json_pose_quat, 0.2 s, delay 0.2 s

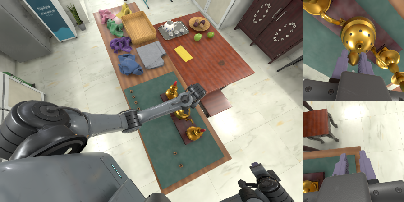R 509 -403 317, 54 -17 -82, -29 -96 0, 26. L 536 65 249, 0 1 -100, 16 -99 -1, 25. Base. Camera 199 40 978, 25 26 -93, 72 -70 0
{"right": {"position": [0.509, -0.403, 0.317], "rotation": [0.044, 0.944, -0.142, 0.294], "gripper": 0.026}, "left": {"position": [0.536, 0.065, 0.249], "rotation": [0.004, -0.997, -0.079, 0.001], "gripper": 0.025}, "base": [0.000, 0.000, 0.000]}

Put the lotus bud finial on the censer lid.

{"right": {"position": [0.509, -0.403, 0.316]}, "left": {"position": [0.545, 0.054, 0.252], "rotation": [0.002, -0.997, -0.080, 0.000], "gripper": 0.000}}
